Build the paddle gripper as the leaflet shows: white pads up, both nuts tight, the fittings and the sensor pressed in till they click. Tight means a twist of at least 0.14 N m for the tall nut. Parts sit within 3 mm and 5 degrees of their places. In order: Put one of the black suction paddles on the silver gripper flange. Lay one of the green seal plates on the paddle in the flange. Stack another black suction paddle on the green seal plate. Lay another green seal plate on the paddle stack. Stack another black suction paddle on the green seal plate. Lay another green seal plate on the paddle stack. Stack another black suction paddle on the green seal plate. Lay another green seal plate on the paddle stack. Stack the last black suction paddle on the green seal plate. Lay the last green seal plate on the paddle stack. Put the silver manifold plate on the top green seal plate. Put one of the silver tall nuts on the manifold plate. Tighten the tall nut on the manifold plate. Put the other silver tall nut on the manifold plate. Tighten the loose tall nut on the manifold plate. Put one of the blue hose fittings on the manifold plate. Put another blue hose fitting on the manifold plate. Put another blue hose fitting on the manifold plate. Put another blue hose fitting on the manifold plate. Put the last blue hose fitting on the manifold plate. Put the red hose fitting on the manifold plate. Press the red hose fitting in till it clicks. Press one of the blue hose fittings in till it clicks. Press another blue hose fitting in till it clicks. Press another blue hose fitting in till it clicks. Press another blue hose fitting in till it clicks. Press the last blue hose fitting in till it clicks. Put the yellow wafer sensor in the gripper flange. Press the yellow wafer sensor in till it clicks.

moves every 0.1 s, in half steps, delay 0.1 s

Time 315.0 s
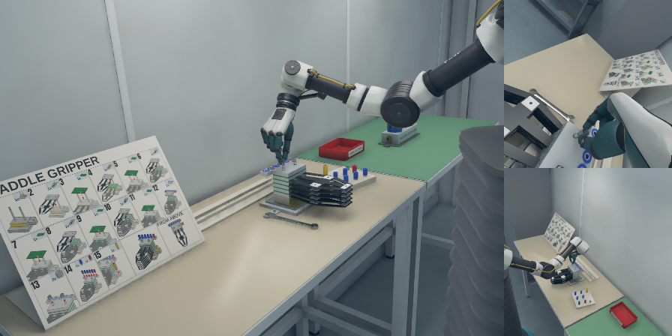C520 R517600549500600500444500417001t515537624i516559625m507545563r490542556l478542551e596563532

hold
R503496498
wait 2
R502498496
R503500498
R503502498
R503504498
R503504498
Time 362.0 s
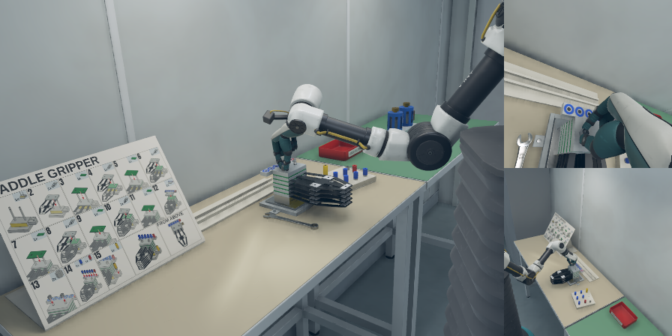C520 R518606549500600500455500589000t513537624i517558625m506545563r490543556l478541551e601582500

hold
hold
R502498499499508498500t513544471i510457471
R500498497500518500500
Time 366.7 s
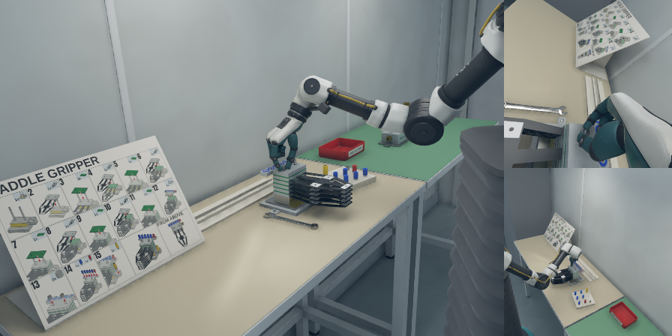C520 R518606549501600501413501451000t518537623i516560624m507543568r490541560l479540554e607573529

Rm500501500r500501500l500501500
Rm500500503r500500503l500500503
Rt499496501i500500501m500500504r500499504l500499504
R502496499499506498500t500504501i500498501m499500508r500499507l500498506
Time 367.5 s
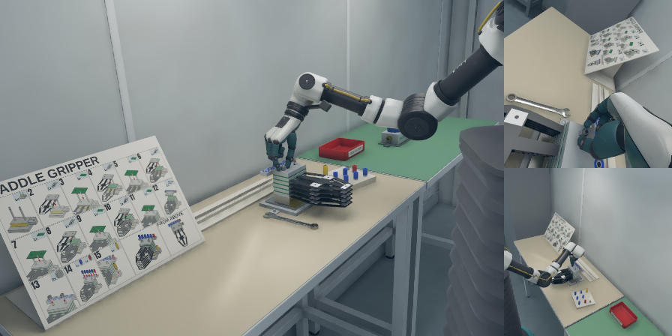C520 R518606550500600500416500446004t515534625i515564625m506544574r490540566l478539560e607572530

Rt501501500i501495500
R499500496500506500500t501508497i501494498
R500500497500510500500t504527489i504476490m500500498r500500498l501501498
R502500496500514500500t507543476i508463478m500500497r500500497
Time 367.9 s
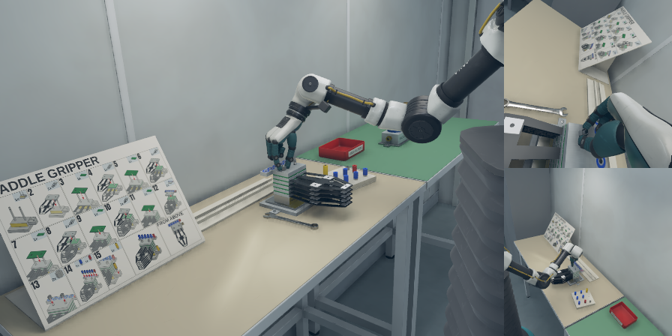C520 R518606549500600500411500454002t514535625i516560626m506543574r490540566l478539560e608573530

R502498496500516500500t508548470i507458471m500500497l501500497
R501498494500516500500m500500497r500500497l500500497
R500498500501518502500t514546471m500500497r500500497
R498496501501518502500t517545471i508460473m500500497l500500498
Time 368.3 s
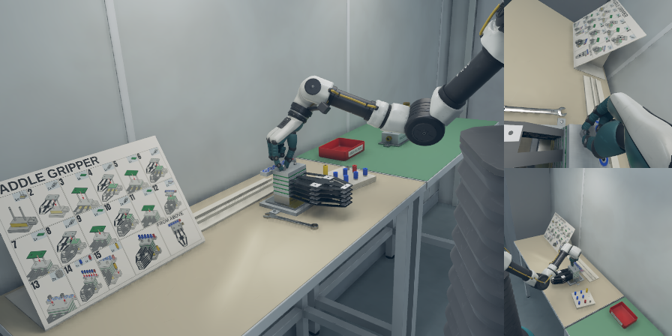C520 R518606549500600500407500463000t507539623i518557624m506543571r491540563l479539557e610575528

R500496503501518502500t521544471i507462474m500500497r500500497l501501498
R499494506502516499500t526541473i507464475m500500497l501501498
R507496510503518498500t513524483i506474480m500501498r499500497l500501498
R506492511503518500500t510522485i503485489m500500498r499501498l500500498
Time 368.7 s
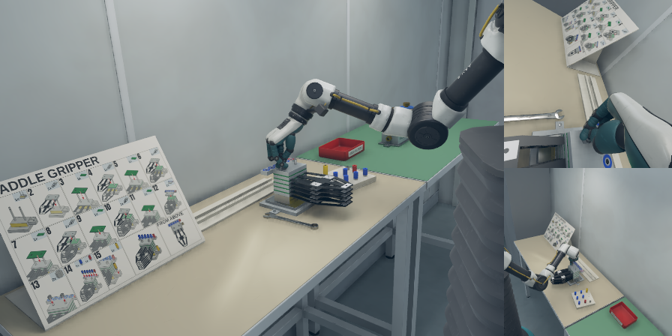C520 R517606547500600499403500474000t510558615i520536614m506546567r491540559l479540554e611577527

R504496502500516500500i503486490l500501498
R501496494500510500500t511521486i503489492m500499499r500501499l500501499
R500496493t505482511i496521513m500495508r500499509l500498508
Rt505480511r500499509l500498508
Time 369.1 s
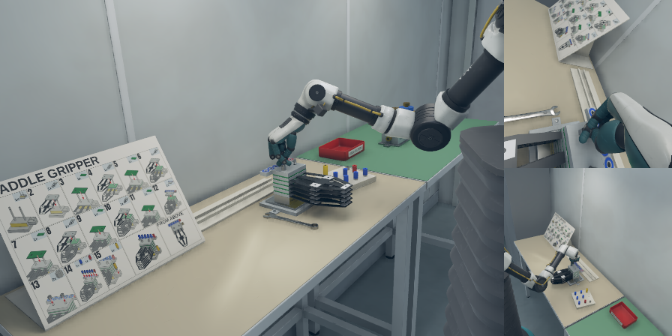C520 R518606550500600499401500485000t510561614i521533613m506549566r490541557l479541552e612578526

Rt505483509i497516510
R500498497500500500500t506491504i498511505
Rt508508496i501495496m500499501r500501498l501500498
Rt511523485i505480484m500500498r500500497
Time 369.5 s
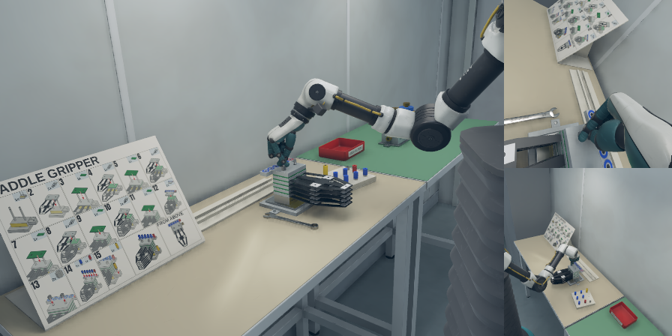C520 R517605549499600500401499485000t509556618i519536619m506544571r490540566l478539559e612578526

Rt512529480i506477480m500500497r500500497l501500497
Ri505479482m500500497r500500497l501500497
Rt512526482i504483486m500500499l500500498
Rt509512492i501497497m500499500r500501500l501500500
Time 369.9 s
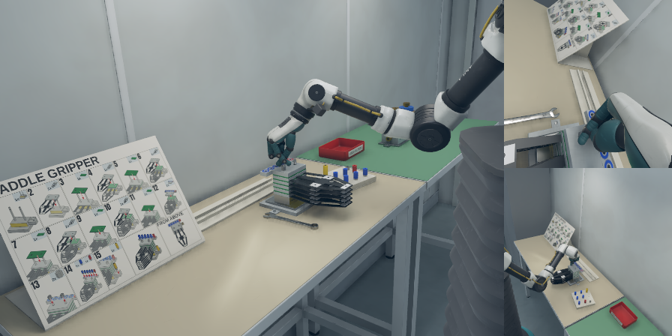C520 R517605549500600500401500485000t509559616i521530613m506547568r490540562l479539556e612578525

Rt506486505i497520509m500498502r500500502l500500503
Rt501469508i495535512m500496506r500500504
R502496499t500468508i496534510m500497505r500500502l500500503
Rt501471508i497533509r500500502
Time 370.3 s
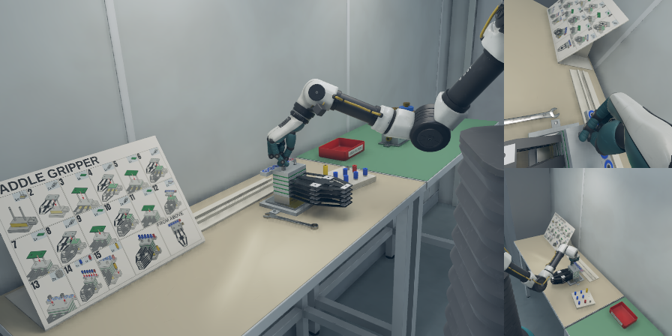C520 R517605549499600500401499485000t509553616i520538617m506545572r490540565l479539558e612578525

Rt503475507i496532508m500499502l500500501
Rt506490503i496532508
Rt504499501i495533508
Rt503503500i494536508
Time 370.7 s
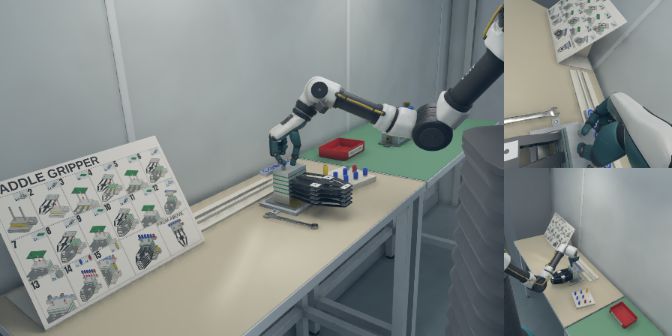C520 R519604549499600500401499485007t513524625i518549619m506543575r490540566l479539559e612578526

Ri493539507
Ri492542506
Rt500501500i492545506
Ri491547505
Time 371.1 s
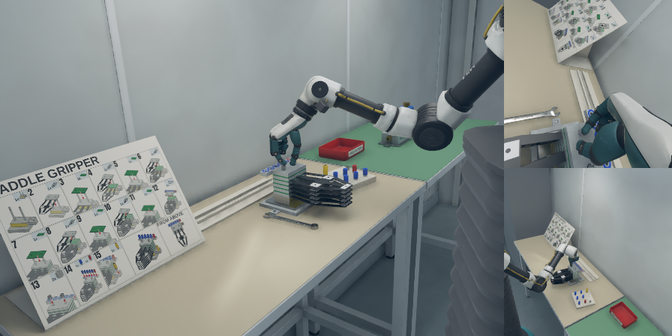C520 R519603549499600500401499485005t514527625i517551620m506543575r490540566l479539559e612578526

Ri491548504
hold
Ri492549502
R487516500
R487512500
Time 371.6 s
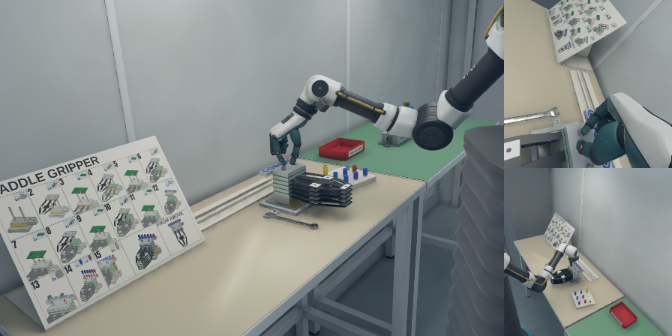C520 R519603549499600500401499485004t514528625i517550623m506543575r490540566l479539559e611577526

R487508500i492549501
R487502500t501500500i493547501
R487498500i493545501
R484496499i493543500
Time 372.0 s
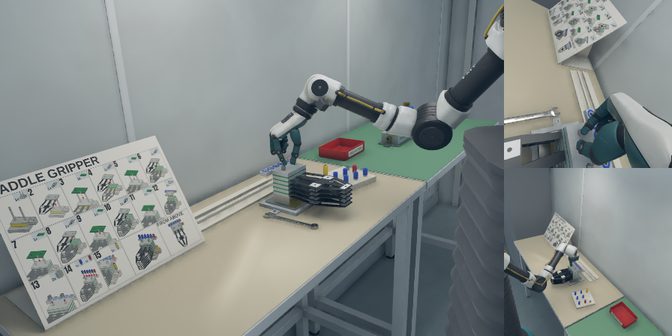C520 R519602549500600500401500485004t514527625i517550624m506543575r490540566l479539559e611577526

R487500500i496528498
Ri502490499
Ri503481499
R508492497i503483499
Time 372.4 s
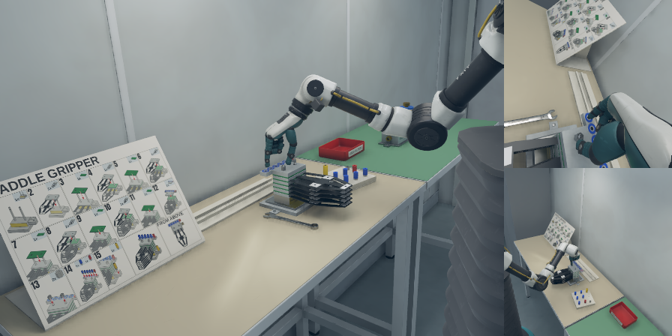C520 R516602549500600500401500485021t515527625i512584627m506543575r490540566l479539559e611577526

hold
Ri500495499
hold
R497498500
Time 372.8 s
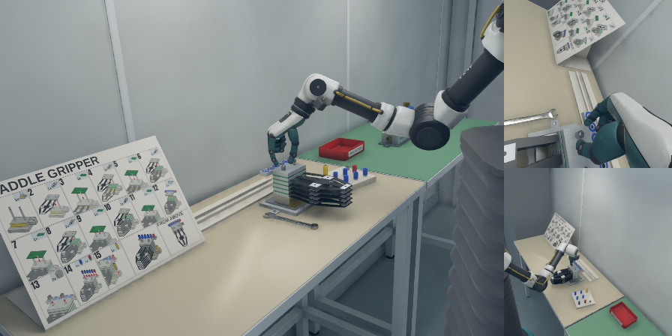C520 R518602549499600500401499485013t515527625i515568626m506543575r490540566l479539559e611577526

hold
hold
hold
hold
R503500498
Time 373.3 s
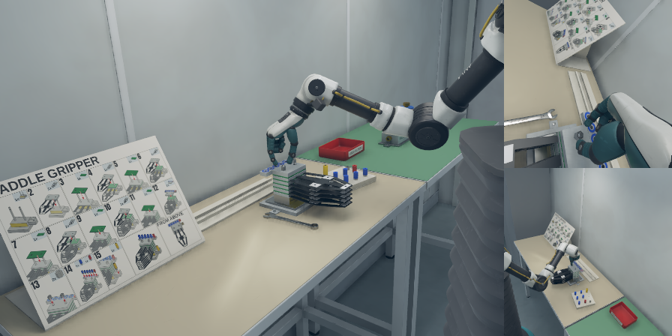C520 R517602549499600500401499485013t515528625i515567626m506543575r490540566l479539559e611577526

R503504498
R505508496
R504506495
R502506496
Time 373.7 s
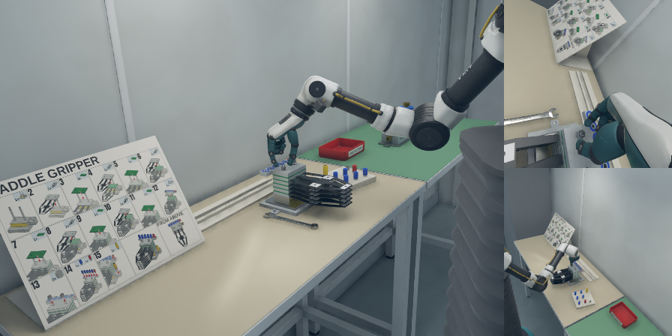C520 R518603549500600500401500485013t515528625i515567626m506543575r490540566l479539559e612578526

R500504497
R502504499
R503502498
R502502496
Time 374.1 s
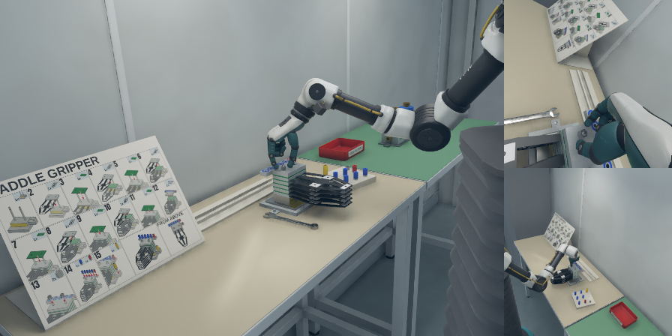C520 R517605549499600500401499485013t515528625i515567626m506543575r490540566l479539559e612578526

R502502496
R500504497
hold
R502496499
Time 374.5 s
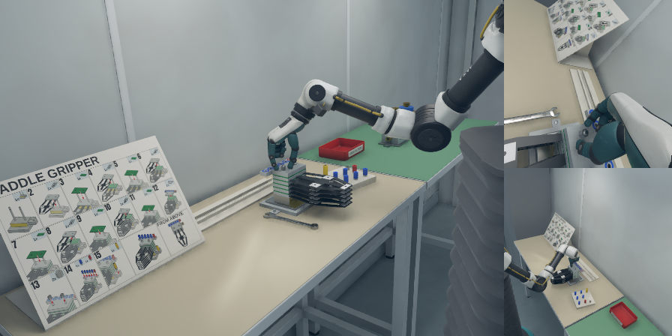C520 R517606549499600500401499485013t516528625i515567626m506543575r490540566l479539559e612578525

Rt499500500
hold
R502496496
hold
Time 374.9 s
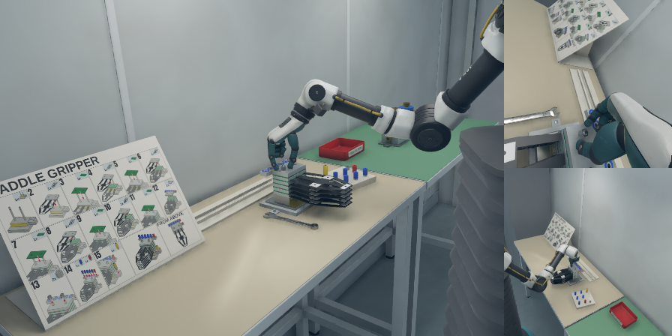C520 R517606549500600500401500485013t515528625i515567626m506543575r490540566l479539559e612578526

hold
R502496499500516500500t500506500i500495500
R503496498499532498500
R502496496499536498500i500494500
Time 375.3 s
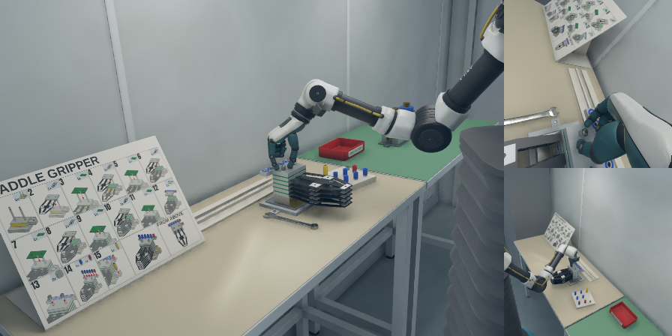C520 R518605549500600500400500491009t515530625i515565626m506543575r490540566l479539559e612578525

R502496496500528500500t500505500i501494500
Rt500505500i501494500
R502496499500506500500t500505500i500497500
R502496499500506500500t501509497i501489496m500500499
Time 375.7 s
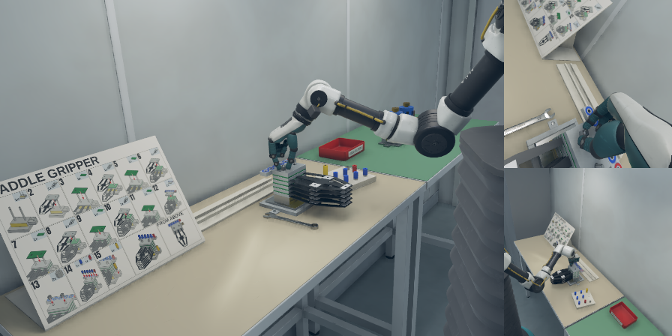C520 R518605549500600499400500507002t515535625i516560627m506543575r490540566l479539559e613581521

R502498499500512500500t503527487i505472486m500500497r500500498l500500498
R500498497502516499500t506541475i509458473r500500497
R502496496502516499500t507545471i510456469m500500497l501500497
R502496496500516500500m500500497r500500497
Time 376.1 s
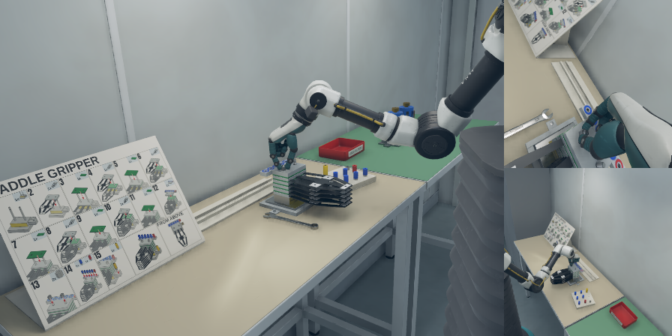C520 R518606549500600499401500515000t514537624i516558625m506543572r490540564l479539558e612581520

R502496499500516500500t508544472m500500497r500500497l501501497
R502496499500516500500t509543473m500500497
R500494500500516500500i510455469m500500497r500500497l500500498
R500496500500516500500m500500497l500500498
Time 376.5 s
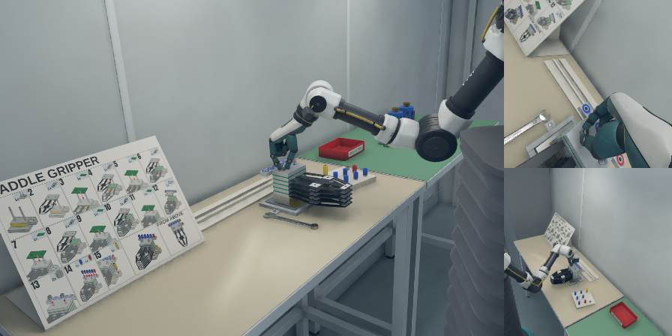C520 R518606549500600499403500526000t513538623i516559625m506544568r490540561l479540555e612582517

R500496500502516499500m500500497r500501497l500500498
R502496499503516500500
R500496497502516499500m500500497l500501499
R500496500500516500500m500501498r499501499l500501499
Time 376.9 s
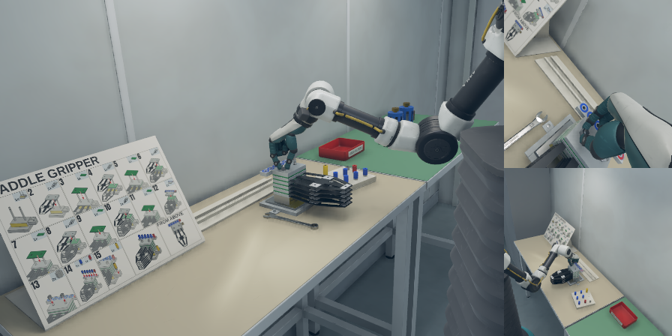C520 R518606549500600500407500536000t513538623i516559625m506544565r490541558l479540552e611583515

R500496500500516500500
R502496499500516500500
R502496499502516499500t510543473i510456470m500501499r500501499l500501499
R500496500502516499500
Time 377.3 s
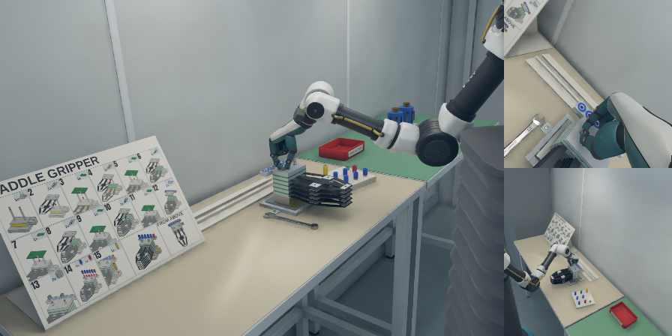C520 R518606549500600499411500546000t513538623i516559625m506545563r490542557l478541552e610584512

R500496500502516499500
R502494499500510500500
hold
hold
